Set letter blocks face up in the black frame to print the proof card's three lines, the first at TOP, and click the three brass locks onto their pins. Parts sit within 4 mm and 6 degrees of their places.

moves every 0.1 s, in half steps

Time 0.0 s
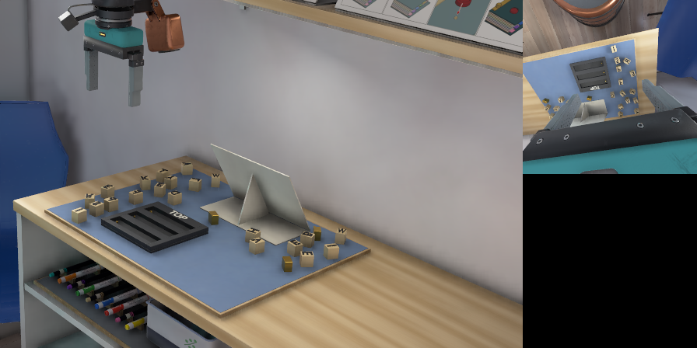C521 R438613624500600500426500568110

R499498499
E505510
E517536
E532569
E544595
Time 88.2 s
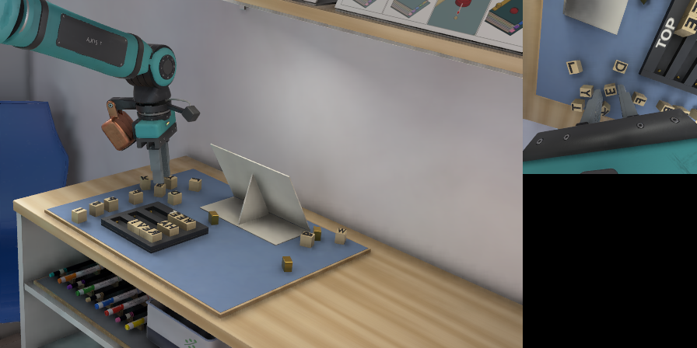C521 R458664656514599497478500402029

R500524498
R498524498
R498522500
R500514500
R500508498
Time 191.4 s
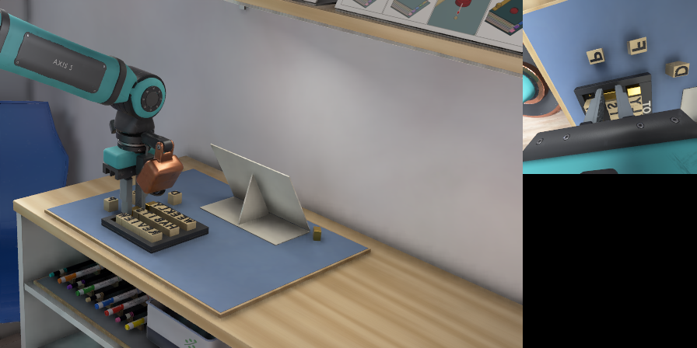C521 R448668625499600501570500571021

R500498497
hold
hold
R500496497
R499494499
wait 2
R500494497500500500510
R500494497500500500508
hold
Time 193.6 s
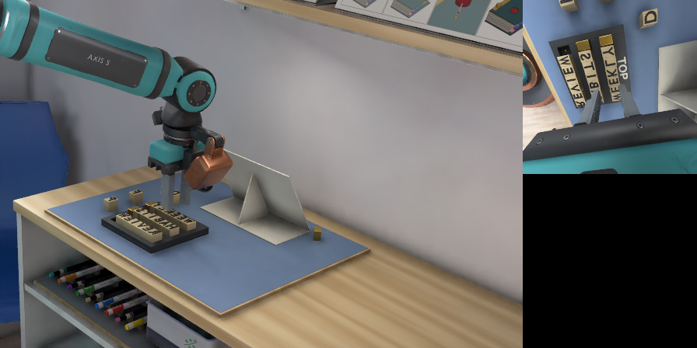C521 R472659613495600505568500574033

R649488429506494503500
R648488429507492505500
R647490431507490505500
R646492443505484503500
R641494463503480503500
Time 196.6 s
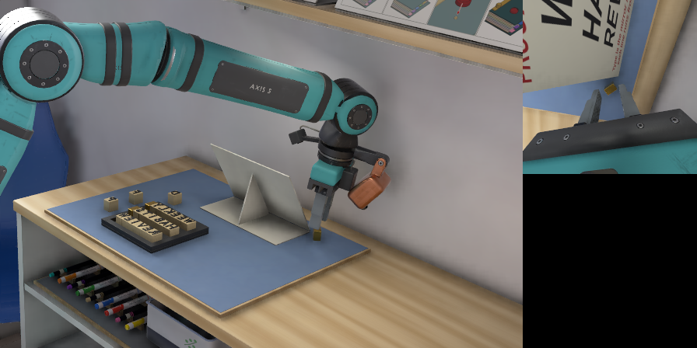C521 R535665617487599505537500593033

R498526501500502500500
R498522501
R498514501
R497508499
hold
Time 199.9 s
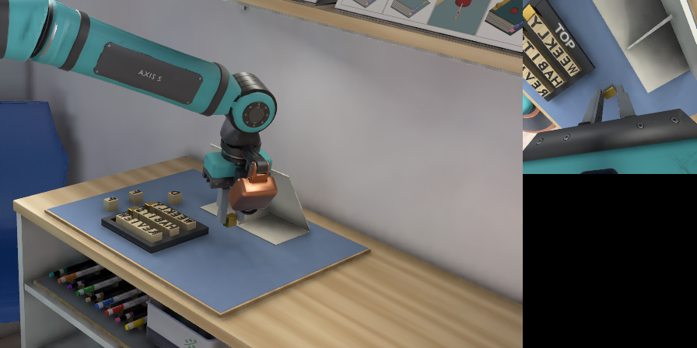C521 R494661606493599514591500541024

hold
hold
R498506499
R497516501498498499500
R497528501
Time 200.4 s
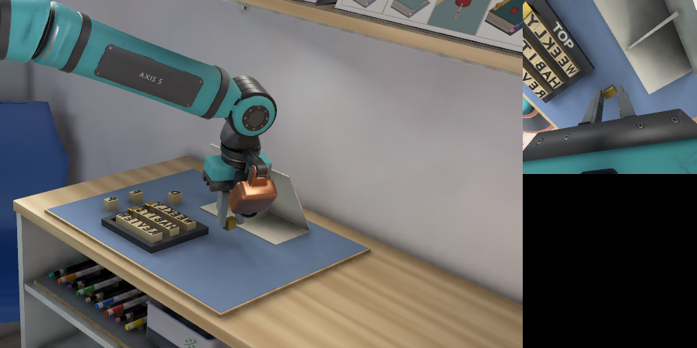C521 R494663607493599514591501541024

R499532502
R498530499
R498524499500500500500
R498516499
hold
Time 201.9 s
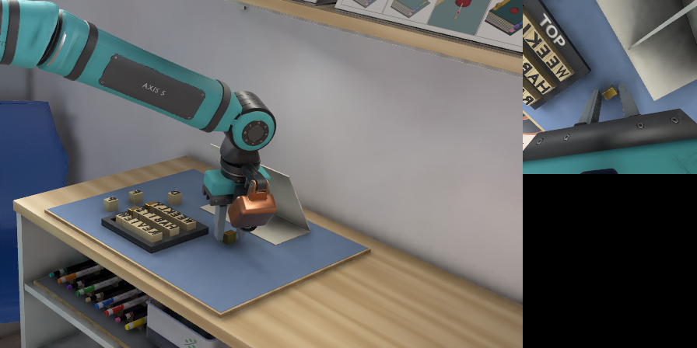C521 R494670607493599513591501542032

R498482499
R498470499
R496466498500498500500
R496468500495486496500
R496474500493470492497
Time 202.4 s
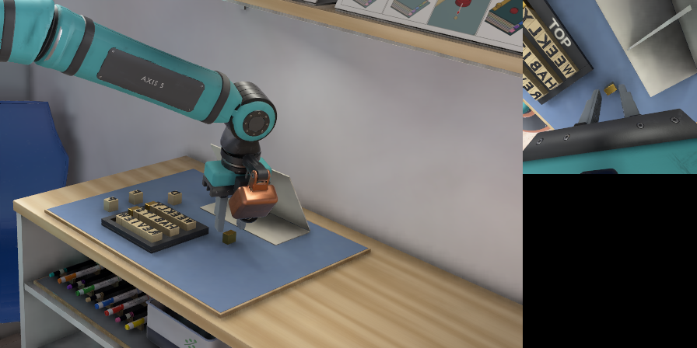C521 R494665607493599512590501543032

R495482502488456488500
R495488502484448487500
R493492503486454489500
R496494502489464492500
R496500502494478495500
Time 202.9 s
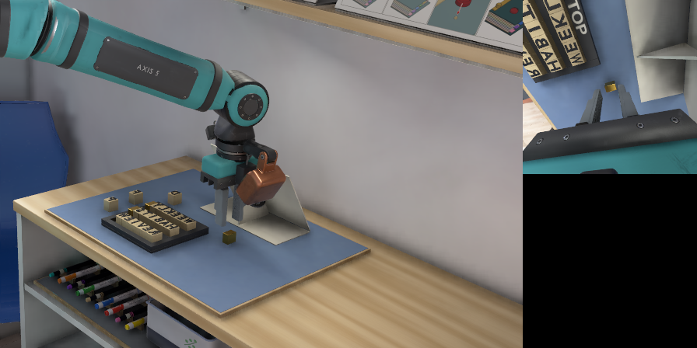C521 R494662607499600502572500570029

R497502500496488496500
hold
R499500499
R497498500500500500500
hold
R497498500
hold
R499500499
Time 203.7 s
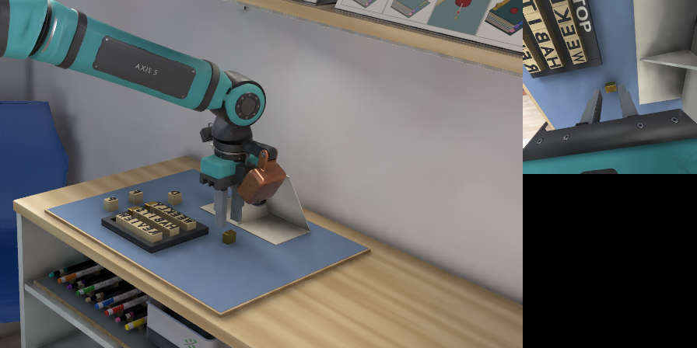C521 R493663607500600500568500574029

R499506501
R499514501
R499520501
R499524499
R499522499
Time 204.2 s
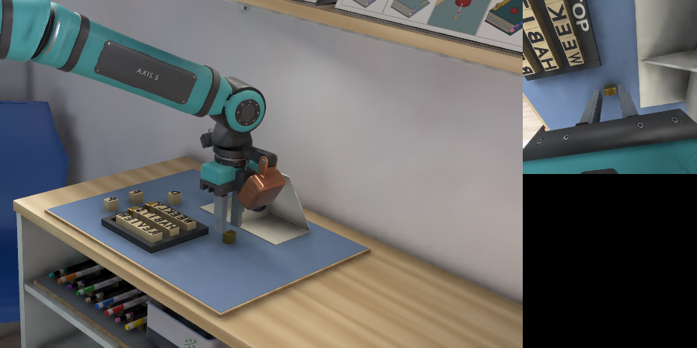C521 R493666608500600500568500574029

R497518500
R497510500
R497504500
hold
R499498499500500500471
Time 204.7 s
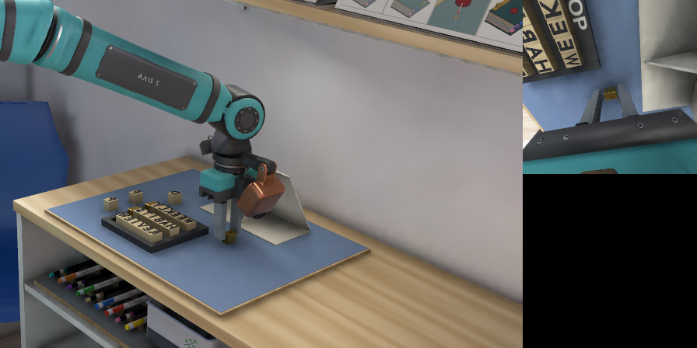C521 R493669607500600500568500574029

hold
hold
R499498501
hold
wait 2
R497486500
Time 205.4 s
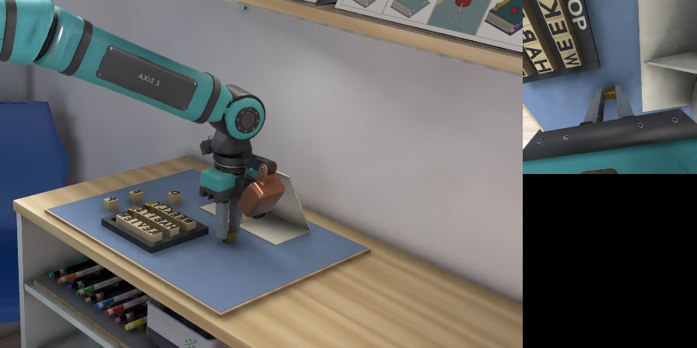C521 R493669607500600500568500574021

R497474500
R499458499
R496450498
R483450502
R463458507
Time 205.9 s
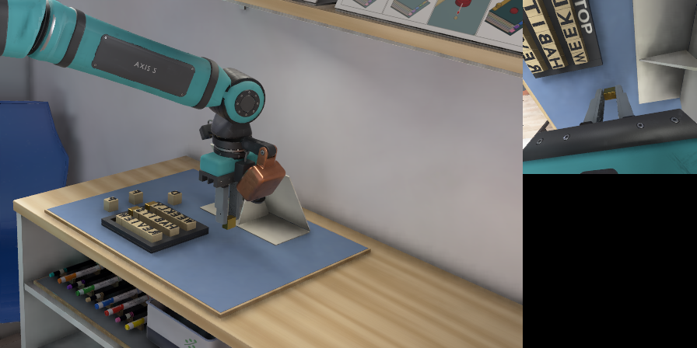C521 R492661608500600500568500574021

R427472513
R397484519500502500500
R370488522
R356492524
R351494525501502501500
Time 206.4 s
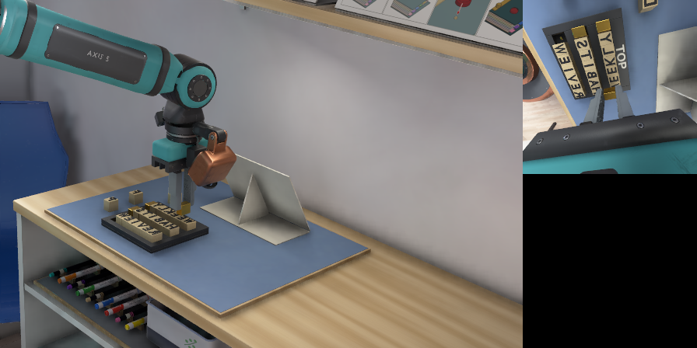C521 R469658612501600500569500573021

R352494527
R366496525500502503500
R385496521500502503500
R415502515
R440508510501502501500
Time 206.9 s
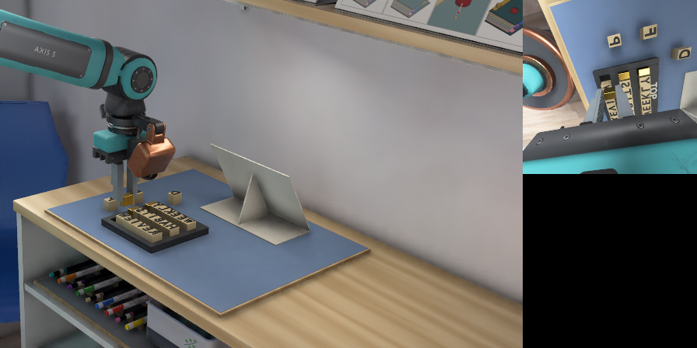C521 R444658617500600500570500572021

R466510505
R483510503
R494506500
hold
hold
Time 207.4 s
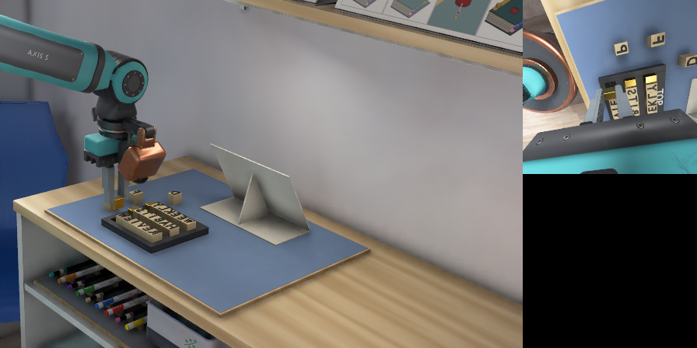C521 R441660617500600500570500571021

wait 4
R500498497
hold
hold
hold
R500502500
R499510501
R499518501499500499500
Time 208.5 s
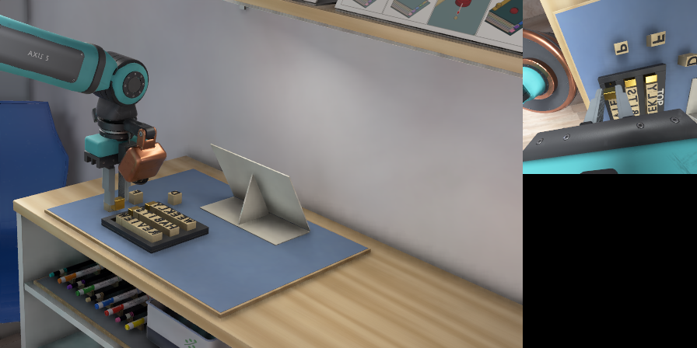C521 R441661617500600500570500571021

R499522501
R499524499
R499524499
R499520499
R499516499
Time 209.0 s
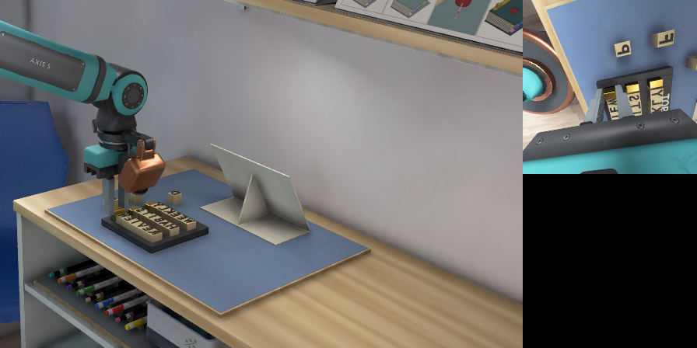C521 R441666617500600500570500571021

R499510499
R499506499
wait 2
R499506499
R499510499
R499516499
R499520499
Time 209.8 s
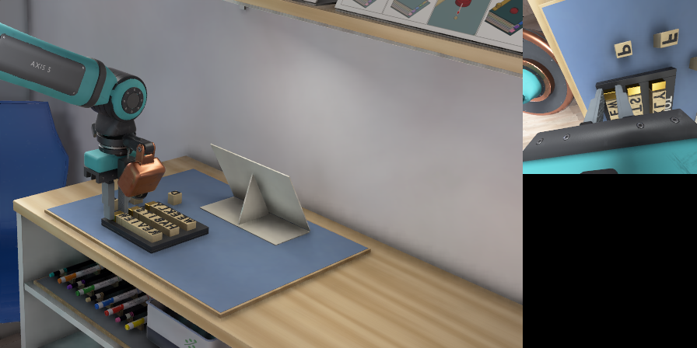C521 R441668617501600500570500571021

R499522499
hold
R499522499
R499520499
R499514499
R499506499
R499500499
R499498499
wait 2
R499496499
R499494499
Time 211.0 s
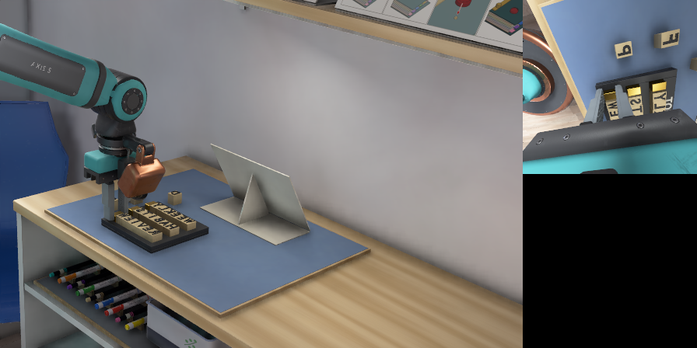C521 R441668617500600500570500571021

hold
hold
R499494499501500501510
R499494499501500501508
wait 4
R499492499
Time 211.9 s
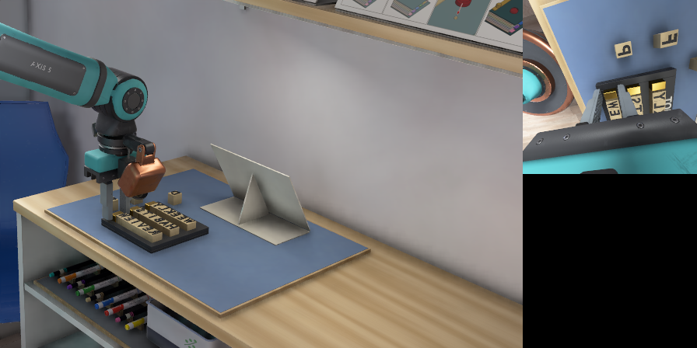C521 R441668617500600500570500571029

R499486499
R499476499
R499468499
R500442500
R499414499500500500540
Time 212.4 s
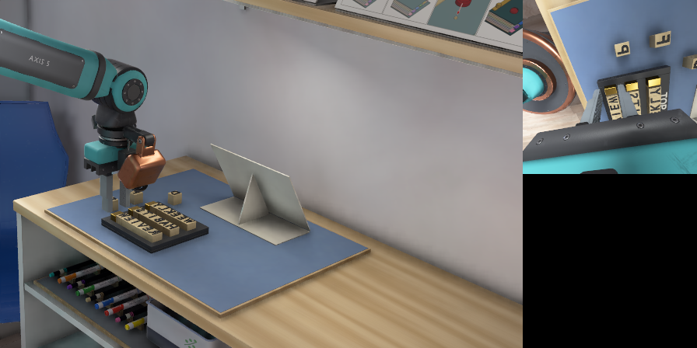C521 R441662617500600500570500571029

R499382499500500500540
R499364499500500500540
R499364499500500500540
R499380499500500500540
R500408500
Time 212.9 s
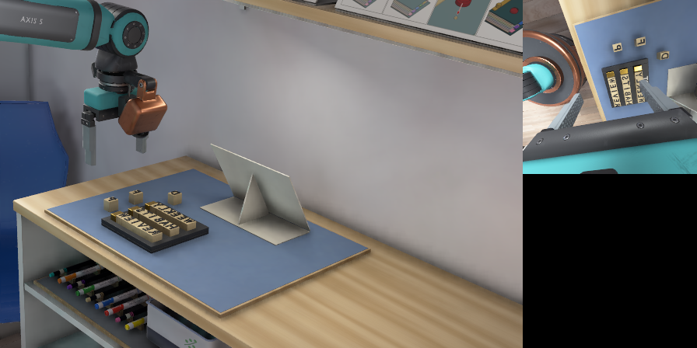C521 R441636617500600500570500571110

R500434500
R500458500
R499476499
hold
hold
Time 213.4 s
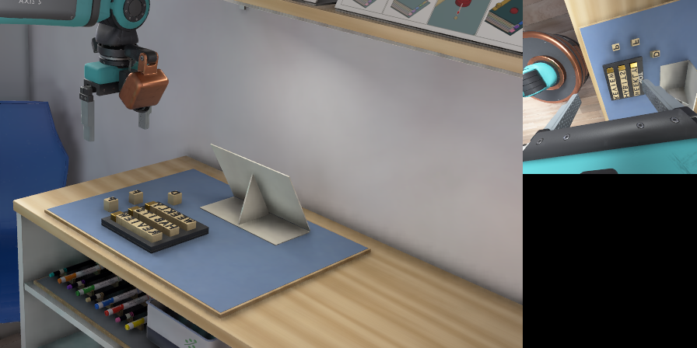C521 R441627618500600500570500571110

hold
hold
hold
hold
hold
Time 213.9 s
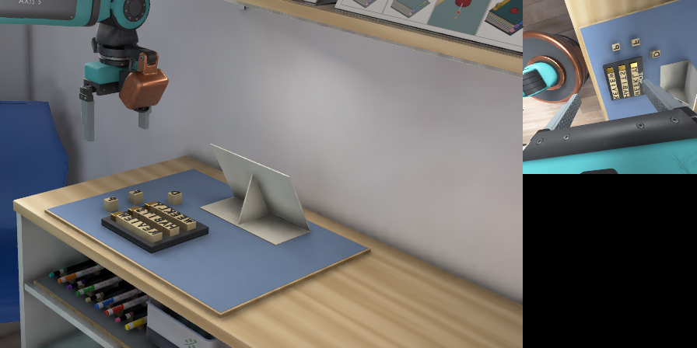C521 R441627617500600500570500571110

hold
hold
hold
hold
hold
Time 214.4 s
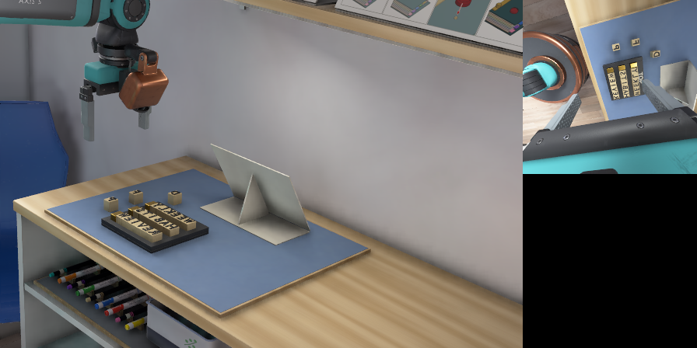C521 R441627617500600500570500571110

done
